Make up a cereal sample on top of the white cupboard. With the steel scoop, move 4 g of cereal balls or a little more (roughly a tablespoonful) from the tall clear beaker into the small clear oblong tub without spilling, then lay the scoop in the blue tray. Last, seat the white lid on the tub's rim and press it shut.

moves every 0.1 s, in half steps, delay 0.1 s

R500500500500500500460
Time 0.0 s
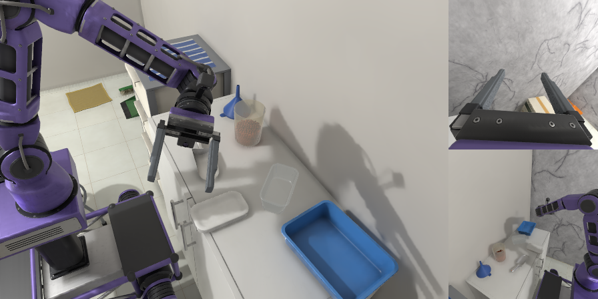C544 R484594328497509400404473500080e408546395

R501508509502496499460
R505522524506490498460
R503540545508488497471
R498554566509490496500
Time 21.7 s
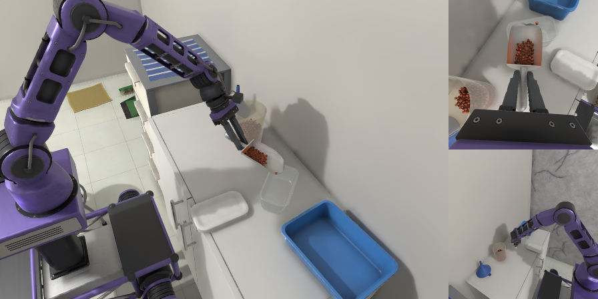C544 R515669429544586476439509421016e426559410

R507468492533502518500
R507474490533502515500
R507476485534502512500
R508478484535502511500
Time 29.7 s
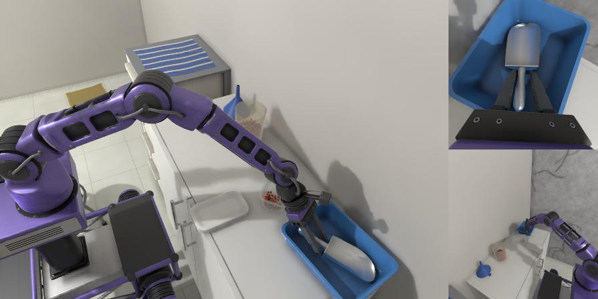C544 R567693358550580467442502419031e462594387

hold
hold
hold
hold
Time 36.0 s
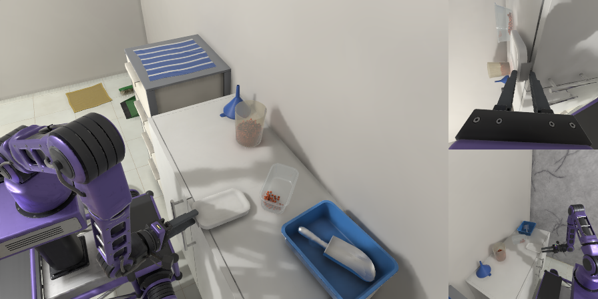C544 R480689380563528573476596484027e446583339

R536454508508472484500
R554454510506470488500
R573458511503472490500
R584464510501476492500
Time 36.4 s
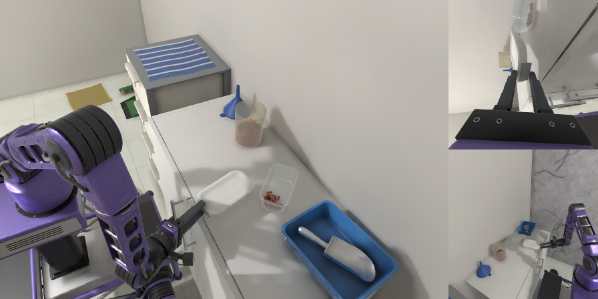C544 R489680381549519585488598485027e446582343

R589472509498478494500
R592478507496480495500
R594484506493482498500
R592490504490482497500
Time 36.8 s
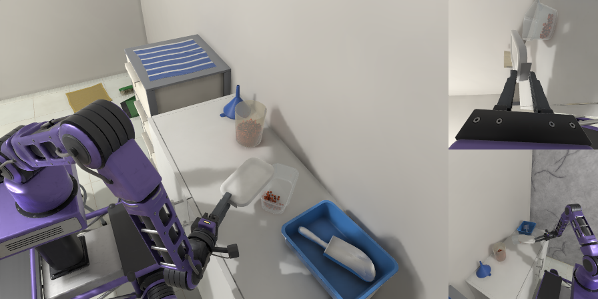C544 R509675383535519592495598482027e451586347

R588494502489480495500
R582498500488478497500
R564502500488480497500
R543506501489486495500
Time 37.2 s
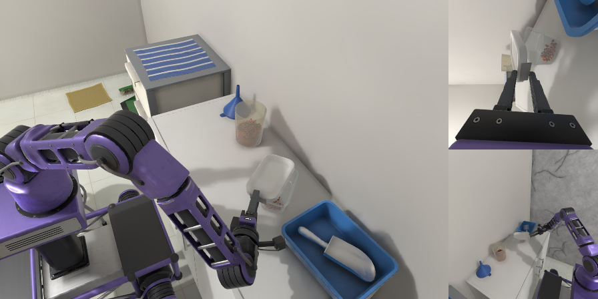C544 R527674384519527594500596473027e458596351

R523504501493492498500
hold
hold
hold
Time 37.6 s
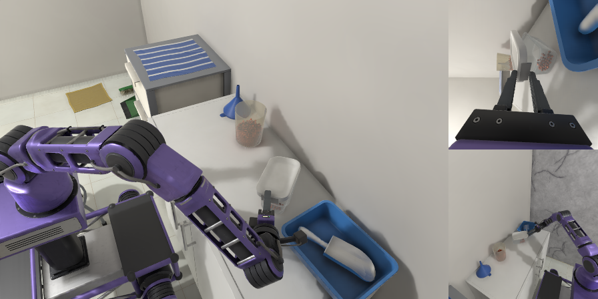C544 R531674384515531594503595469027e460599352

R500514503508498494500
R498528504515496489500
R500536503513498491500
R498530501506498495500
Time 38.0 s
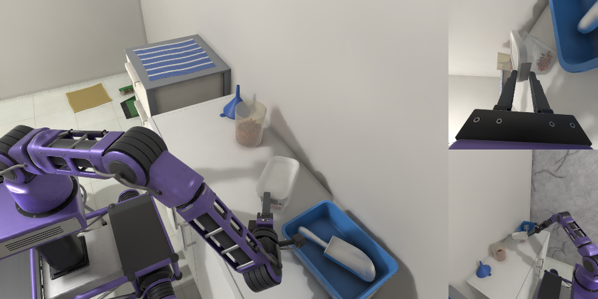C544 R531678384514524596508596475027e461606349

R498524501
R500516503502500499500
R505508506
R507502512498500501500
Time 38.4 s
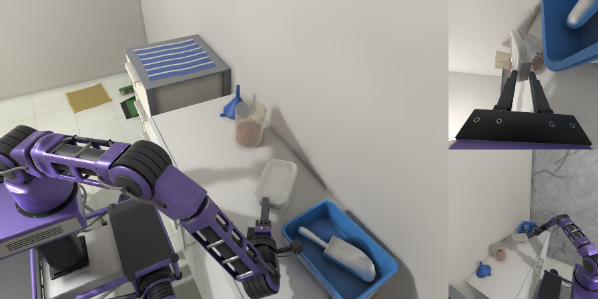C544 R531683385515521597510597477027e462609349

R507502512
R505502511
R508502504498500501500
R511502502
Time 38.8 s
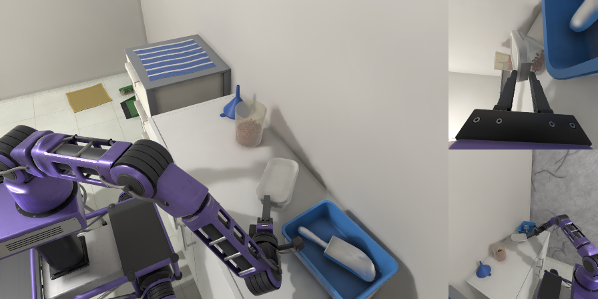C544 R532683387514522596509597476027e463610350

R512502499498500501500
R510502497497500502500
R507500500495502504500
R507500500494502505500
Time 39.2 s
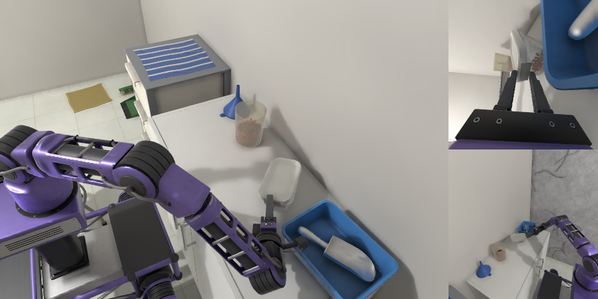C544 R534683387513524596509596475027e463611351

R504500499494500505500
R504502499495500506500
R504506499499500513500
R506510501503500518500
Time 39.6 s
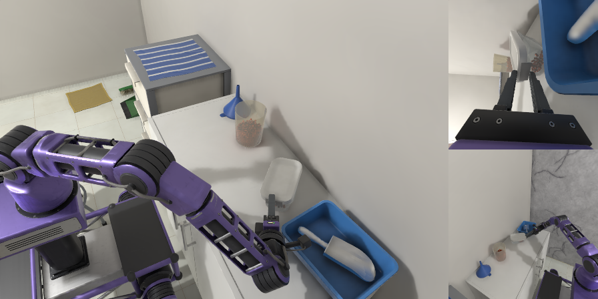C544 R535682387513526596505596473027e464612351

R506512501504502519500
R504514502503502518500
R503516500
hold
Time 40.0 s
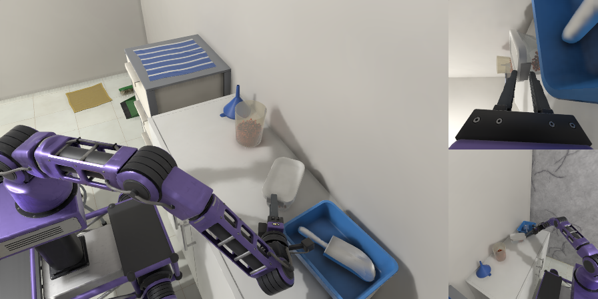C544 R536682387510522597496597478027e464616351

hold
hold
hold
hold
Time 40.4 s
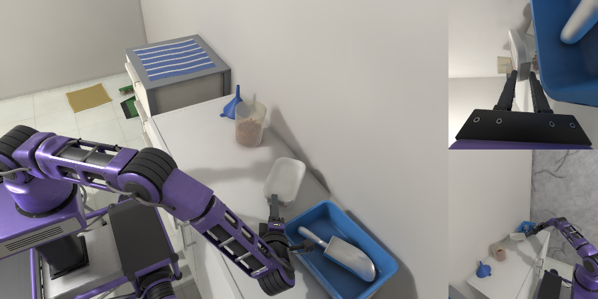C544 R536682387510522597496598478027e464616351

R498508501
R497500502497502502500
R496494501497502500500
R497490500
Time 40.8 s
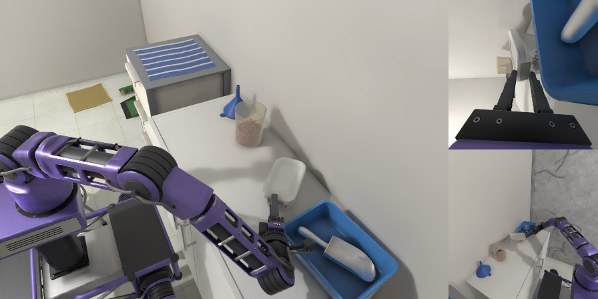C544 R536682387511523597495597477027e464613351

R498490501
hold
hold
hold
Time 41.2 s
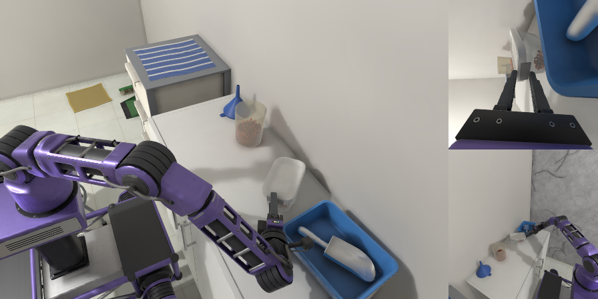C544 R536681388511524597495597477027e464612351

R504502499504496499500
R507506500506494501500
R507508502505496504500
R505504506504498505500
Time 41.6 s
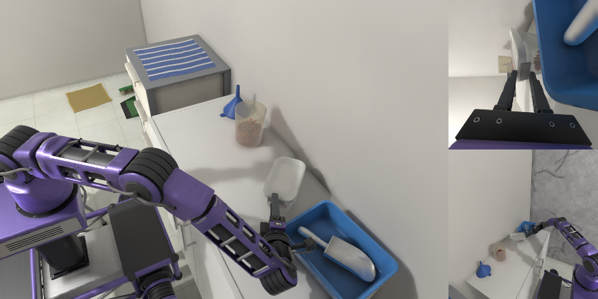C544 R537682388508521597495598479027e465617351

R505502506
R505500504498500501500
R508500501496500501500
R509502499
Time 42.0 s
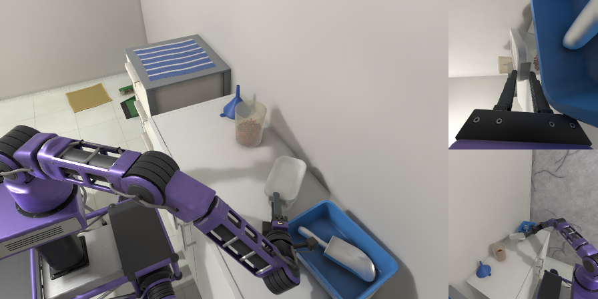C544 R538682388507522597493597478027e465618352

R506504498500500503500
R502506499500500507500
R503508500501500509500
R501510502
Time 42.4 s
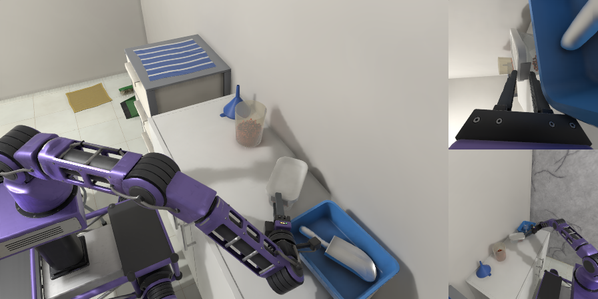C544 R539682388506521598490597479027e465621352

R500512500501502504500
hold
hold
hold
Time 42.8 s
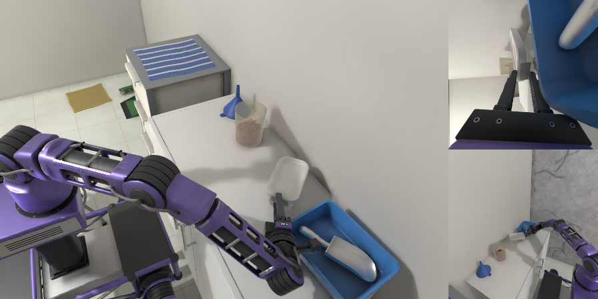C544 R539682388507520598490598480027e465621351

hold
R498504501494500502500
R500496500492500499500
R500494500493500498500
R500496497
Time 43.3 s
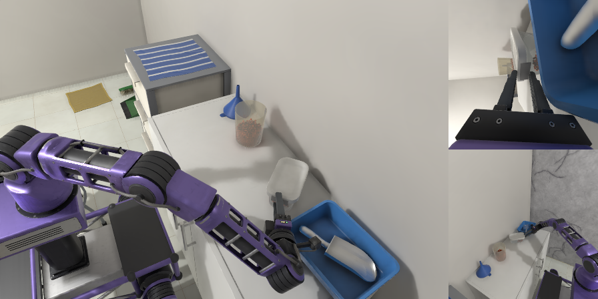C544 R539681388507524597491597476027e465618352

R502500496
R504502495
R502504496501500502500
R500506500505500504500
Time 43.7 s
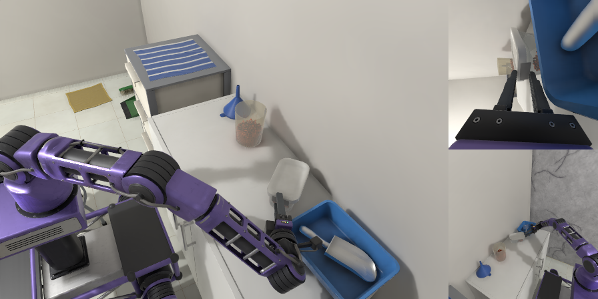C544 R540681387507524597491597476027e465620352

R500508500505500504500
R501508502505500504500
hold
hold
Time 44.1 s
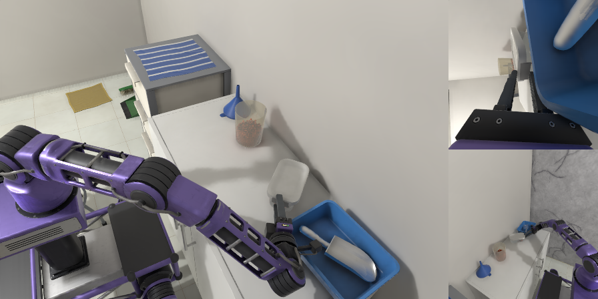C544 R540683388506521598488597480026e466623351

hold
R500500500
hold
R500500500500500500512
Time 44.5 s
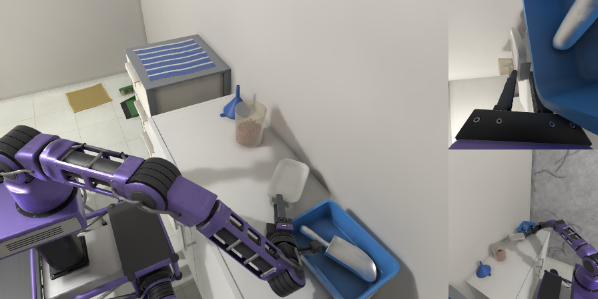C544 R540683388506521598488597480026e466623351

hold
hold
hold
R498500497
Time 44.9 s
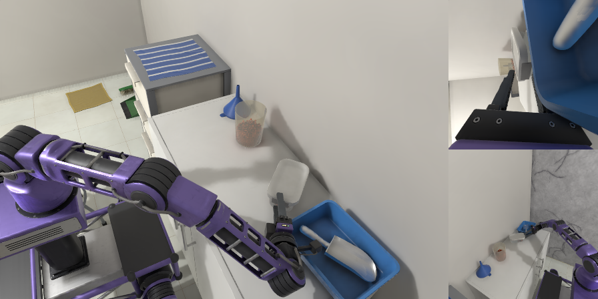C544 R540683388506521598488597480038e466623351

R489492485
R484480475500500500462
R486452478
R493434490498500501500
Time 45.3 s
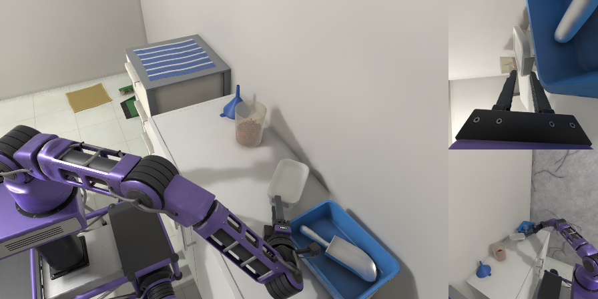C544 R537676384506521598488597480007e464617350

R500442497488504501500
R507470502476508501500
R511486512470510500500
R514494519467512499500
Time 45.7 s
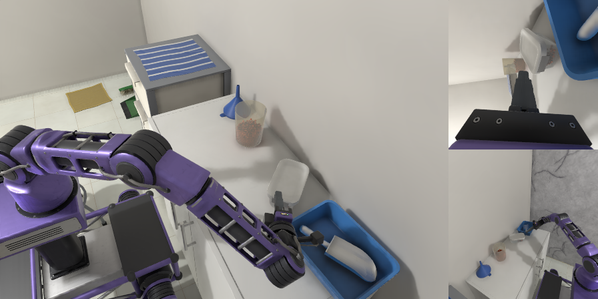C544 R538669384511535593486593467000e462602355

R521500532466512500500
R526504543466512500500
R529510550466512498500
R530514555466512498500e487458564
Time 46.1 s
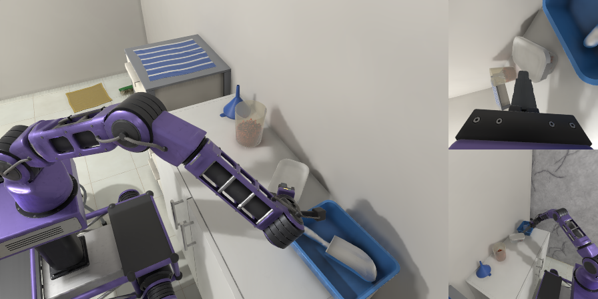C544 R543670393519557580483582446000e460590368

R531518556466514498500
R531518552466514498500
R525518544466514498500
R519518533466514498500
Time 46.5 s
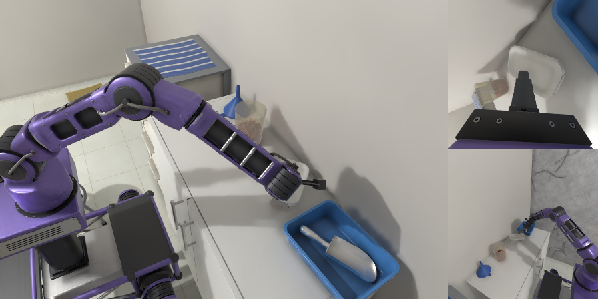C544 R550674404527575561478566429000e458584382

R511514519470512497500
R506512508476510498500
R503506500486506498500
R501502502494502499500
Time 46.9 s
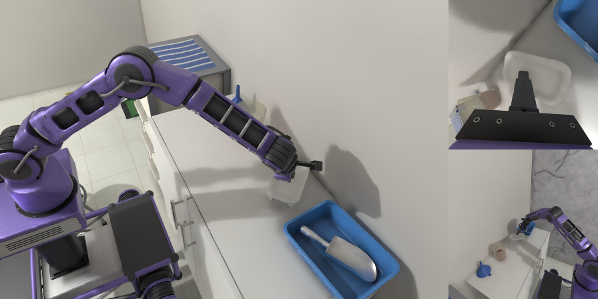C544 R551677407532583545474553420000e455581392

hold
hold
R500502500
R500506500
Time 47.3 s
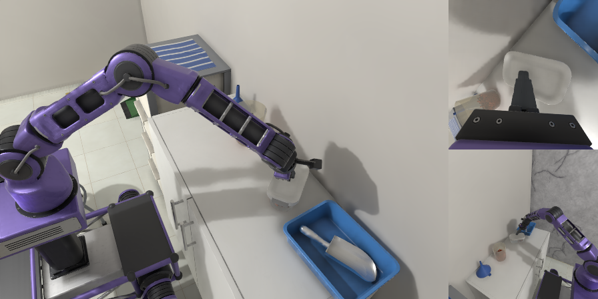C544 R551677407532584544473553419000e455581392

R500510500
R500512500
R500512500
R500512500
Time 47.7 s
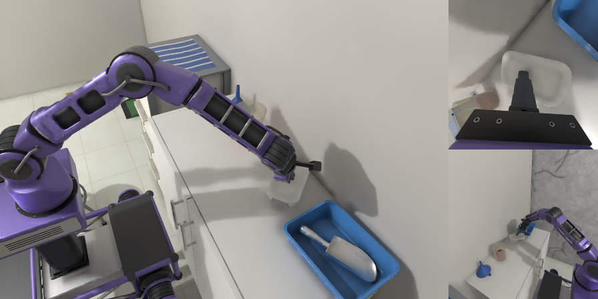C544 R551680407532584544473553420000e456582392

R500512500
R499512498
R499516498
R499520498
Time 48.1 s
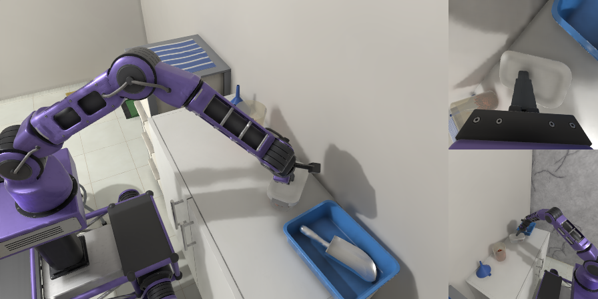C544 R551681407533583545474553420000e456583392

R500522500
R500526500
R500530500
R500534500
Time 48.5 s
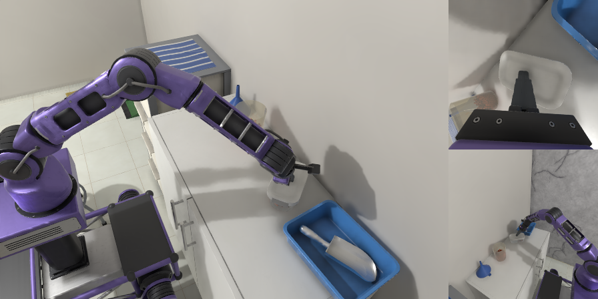C544 R551681407533583545474554420000e456583392

R500536500
R500542500
R500546500
R500550500
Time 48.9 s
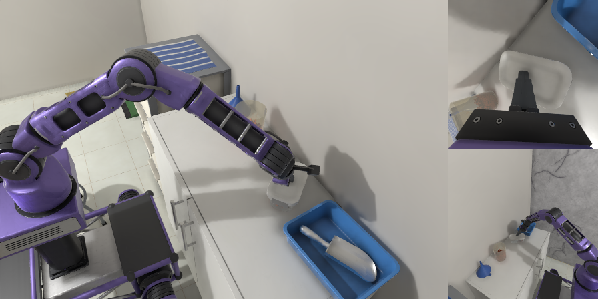C544 R551681407534582546474555420000e457584391

R503506500498500501500
R503506500497500502500
hold
R498510501
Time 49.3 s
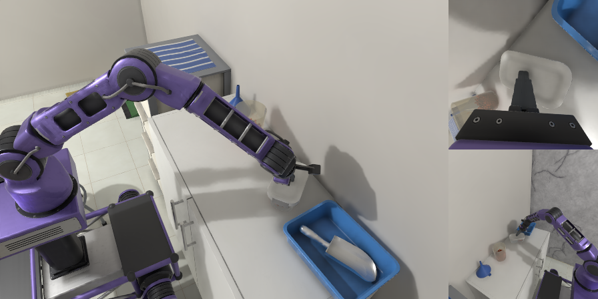C544 R552681407533583545474554420000e456583392

hold
hold
R497492500498500504500
R497472500498500504540
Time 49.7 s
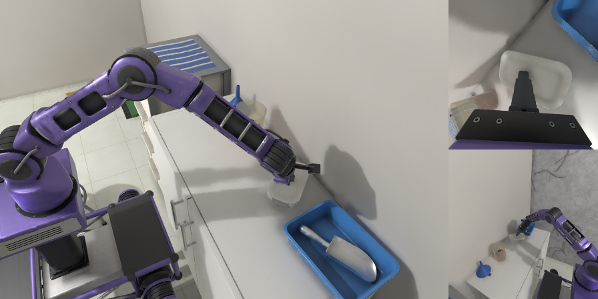C544 R551680407532583545473553420000e456583392

R496444498500500500540
R492426493500500500540
R488418484500500500540
R485418479500500500540
